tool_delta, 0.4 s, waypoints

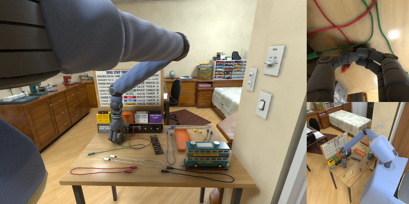R -250 549 832, -6 100 3, -42 0 -91, 0, tips 0 -8 159, 15 5 160, -15 4 161. Base. Camera 556, -1 31 95, 100 2 0

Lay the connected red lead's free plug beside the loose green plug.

R524500500500500502500t500499498i500504499m500503498 B500500500
